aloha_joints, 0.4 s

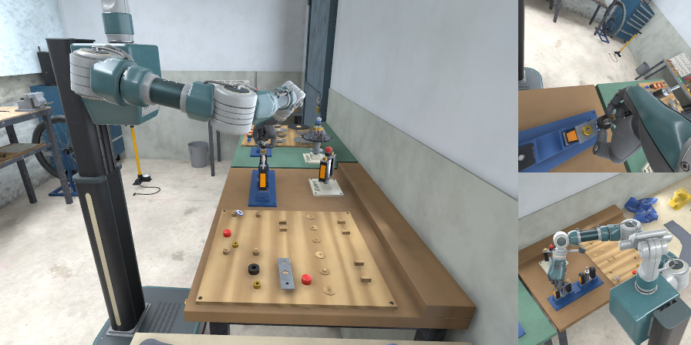R joints 78 9 -86 77 113 -76 -72, 449 152 115, 0 1 -100, -71 70 0, 15, tips 17 26 106, 18 68 108, 7 44 74, -10 40 66, -21 39 59. Torso joints 735. Base. Camera 498 -869 440, -6 92 -38, 100 7 1
[1.364, 0.160, -1.500, 1.352, 1.972, -1.328, -1.262, 0.15, 0.017, 0.026, 0.106, 0.018, 0.068, 0.108, 0.007, 0.044, 0.074, -0.010, 0.040, 0.066, -0.021, 0.039, 0.059, 0.735, 0.000, 0.000, 0.000]

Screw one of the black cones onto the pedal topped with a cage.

[1.363, 0.173, -1.501, 1.371, 1.960, -1.296, -1.214, 0.08, 0.018, 0.031, 0.106, 0.018, 0.063, 0.108, 0.007, 0.044, 0.074, -0.010, 0.041, 0.066, -0.021, 0.039, 0.060, 0.735, 0.000, 0.000, 0.000]
